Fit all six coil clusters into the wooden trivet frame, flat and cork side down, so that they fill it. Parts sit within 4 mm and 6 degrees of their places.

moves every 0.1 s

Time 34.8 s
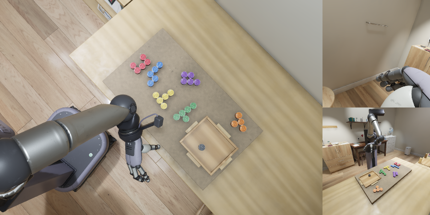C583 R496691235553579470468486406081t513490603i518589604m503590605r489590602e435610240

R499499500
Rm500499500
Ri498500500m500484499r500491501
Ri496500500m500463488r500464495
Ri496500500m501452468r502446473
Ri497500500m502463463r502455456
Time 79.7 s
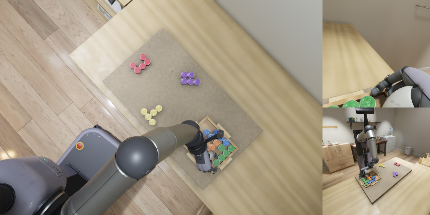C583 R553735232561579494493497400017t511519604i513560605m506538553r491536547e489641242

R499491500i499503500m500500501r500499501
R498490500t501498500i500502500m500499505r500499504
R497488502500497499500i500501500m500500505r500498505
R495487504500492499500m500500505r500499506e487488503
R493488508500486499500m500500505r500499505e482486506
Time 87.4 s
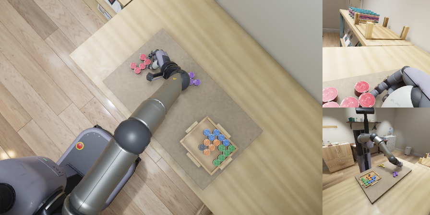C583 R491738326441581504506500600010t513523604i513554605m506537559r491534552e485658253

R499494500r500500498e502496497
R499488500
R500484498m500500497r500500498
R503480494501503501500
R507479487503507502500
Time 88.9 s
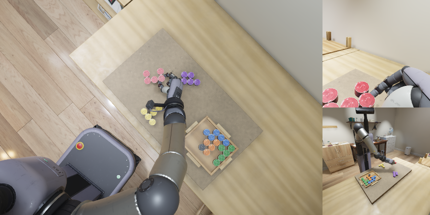C583 R505722304452572551562486577010t513523604i513554605m506538552r491536547e501636221

R511497477502524500500
R512498478502525499500
R511498478501525500500
R511499479501525500500
R510499480501525500500
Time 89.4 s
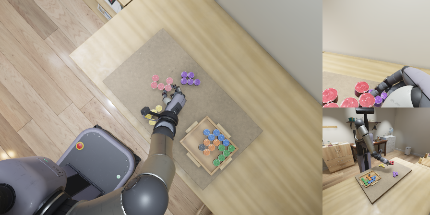C583 R511721295474570566585485550010t513523604i513554605m506538552r491536547e494629223

R509500481500525500500
R508500482500524500500
R507500483500524500500
R507501483500525500500
R507501484499525500500
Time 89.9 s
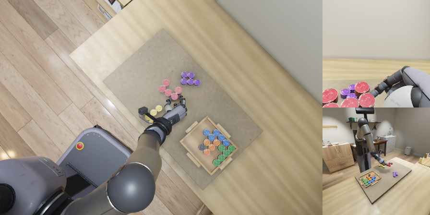C583 R515721288496570571597485520010t513523604i513554605m506538552r491536547e488626229

R507502484499525501500
R506502485499524501500e483499517
R506503485499524502500
R506503486499524502500
R506503487499525502500
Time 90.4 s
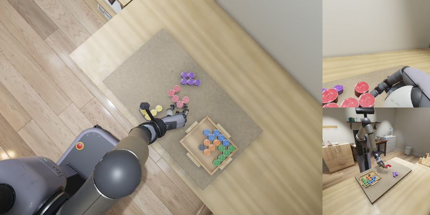C583 R520723281523571567597487481010t513523604i513554605m506538552r491536547e481626235

R507503487499525502500
R506503488500525502500
R506503488500524502500
R506503488500524503500
R506503488500524503500
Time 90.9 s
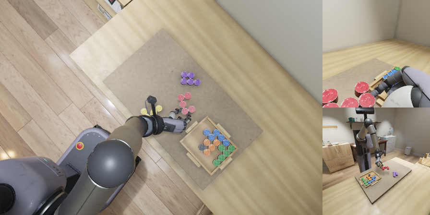C583 R524724275543572554584490447010t513523604i513554605m506538552r491536547e478627240

R506504488500525503500
R506504489500525503500
R506504489500525503500
R506504489501524503500
R506504490501524502500
